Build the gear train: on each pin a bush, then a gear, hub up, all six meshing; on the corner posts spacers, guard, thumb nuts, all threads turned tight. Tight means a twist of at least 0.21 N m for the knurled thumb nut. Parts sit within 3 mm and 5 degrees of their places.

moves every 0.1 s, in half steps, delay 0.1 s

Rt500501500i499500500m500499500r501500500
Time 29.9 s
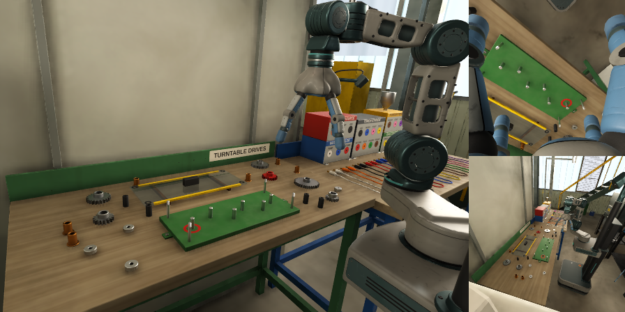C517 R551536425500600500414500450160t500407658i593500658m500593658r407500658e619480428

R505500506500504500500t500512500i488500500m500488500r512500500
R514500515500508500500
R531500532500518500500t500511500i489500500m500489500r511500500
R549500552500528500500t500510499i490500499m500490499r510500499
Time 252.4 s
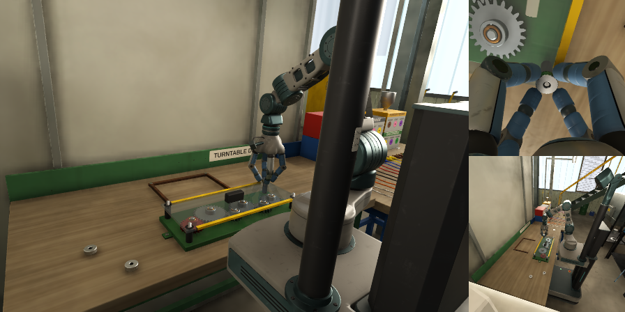C517 R534592489500600500494500600027t500478658i523500658m500523658r477500658e569484442

R500500500500584500500t500501500i499500500r503500500e503504500
R499502502500604500500t500505497i493500497m500494497r506500497
R500502500500608500500t500511494i485500492m500486492r514500492
R499500502500608500500t500516491i476500486m500479487r522500487
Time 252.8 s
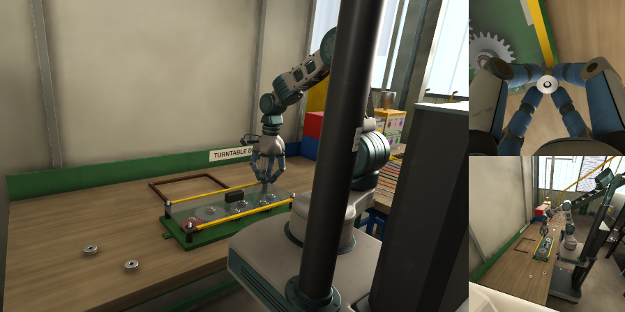C517 R534592489500600500550500586023t500479658i522500659m500521658r479500658e569484442

R500500500500608500500t500516492i476500486m500478487r523500487
R500498503502608501500i477500487r521500488
R500498503502602501500t500511495i482500491m500483492r516500492
R502498501500566500500t500503499i494500498m500494498r506500498
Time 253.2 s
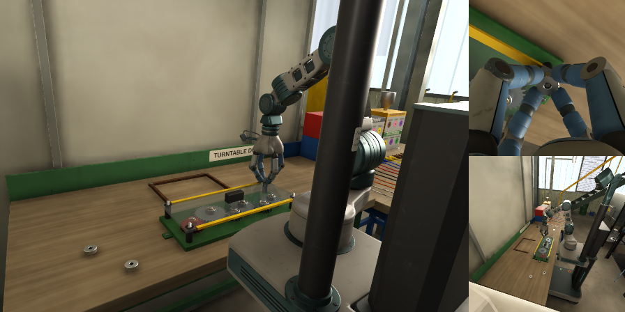C517 R534592489500600500596500529021t500481657i520500657m500521657r480500657e569484442

Rt500498500i502500500m500501500r499500500
R502500501500504500500t500497500i504500500m500503500r497500500
R502498501500492500500t500495500i505500500m500505500r496500500
R500498500500456500500t500488499i512500499m500511499r488500499
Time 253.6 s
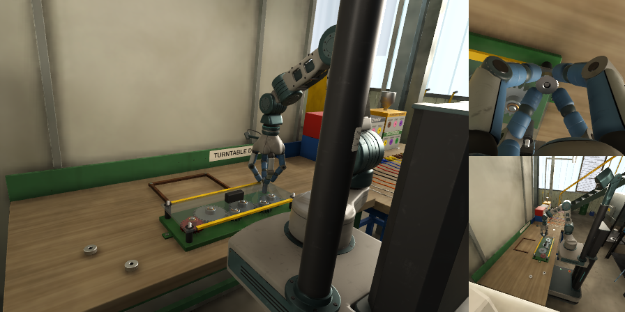C517 R534592489500600500599500510027t500477658i523500657m500523658r478500658e569483442

R500498500500420500500i509500500m500509500
R500500497500400500500t500493500m500506500r492500500
R500500500500396500500
R500500500500394500500
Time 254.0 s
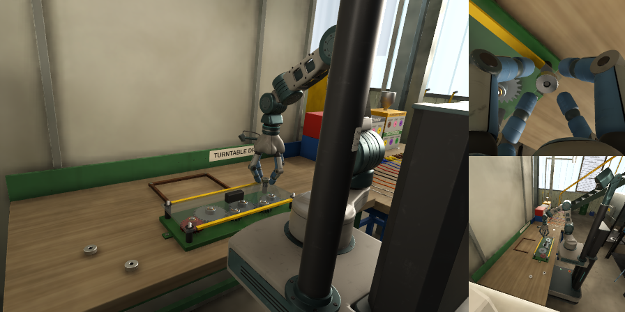C517 R534591489500600500579500562047t500467657i532500657m500532657r467500657e569483442

R500500500500394500500t500505500i495500500m500495500r505500500e506506499
R500500500500394500500
R500500500500396500500t500505500m500495500r505500500
R499500502500396500500t500502499i497500499m500496499r504500499
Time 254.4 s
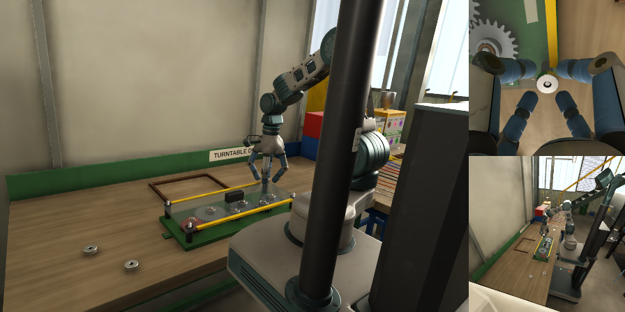C517 R535591489500600500515500599039t500471657i529500657m500529657r471500657e570484442

R500500500501396498500t500507497i490500496m500489496r511500496
R500500500501394498500t500503499i496500498m500496498r504500498
R498500499500402500500t500506498i490500496m500491496r509500496
R498500499500438500500t500508497i487500494m500487494r512500494
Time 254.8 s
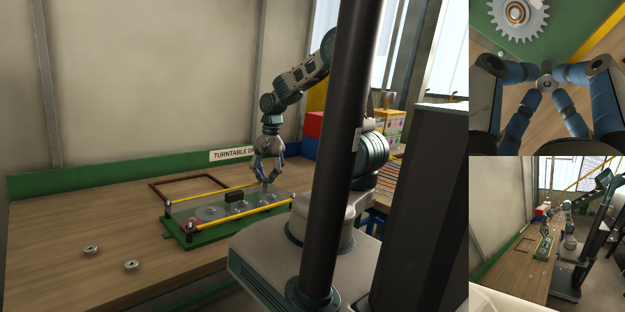C517 R534591489500600500444500583027t500476656i522500655m500522655r478500655e570484442

R500500500500476500500t500497502i505500503m500505503r495500503
Ri508500504m500509504r492500504
Rt500493503i509500504m500510504r491500504
R500500500500500500500t500497501i505500502m500506502r495500502
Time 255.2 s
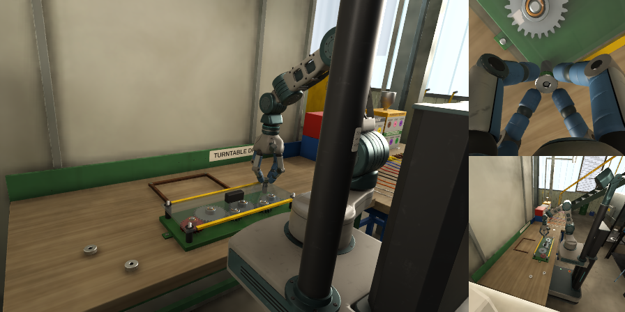C517 R534591489500600500429500570032t500474657i525500657m500525657r474500657e569484442

Ri501500500m500501500r499500500
Rr501500500
R502502501t500505500i493500499m500494499r507500499
R502504501500502500500m500494500
R500504500500504500500t500505500
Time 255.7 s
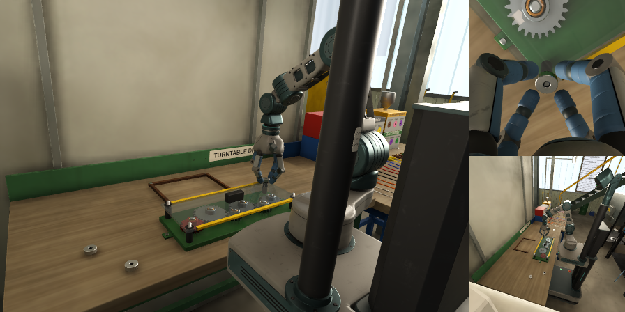C517 R534592489500600500429500570032t500475658i525500658m500526657r475500658e569484442

R500502500500504500500t500505500i495500500m500495500r505500500
R500500500500518500500t500505500i501500500m500495500r505500500
R500500500500542500500t500501500i501500500m500494500r499500500
R500502500500546500500t500505497i491500496m500492496r508500496
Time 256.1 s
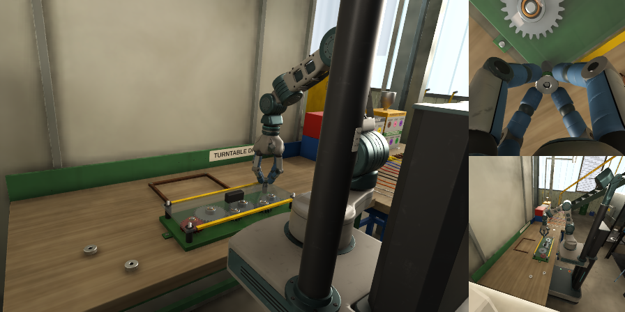C517 R534592489500600500436500577024t500479658i523500658m500522658r479500658e569484442

R500502500500526500500t500511494i482500492m500483491r516500492
R501502498500508500500t500516492i476500488m500477486r522500488
hold
R498500499
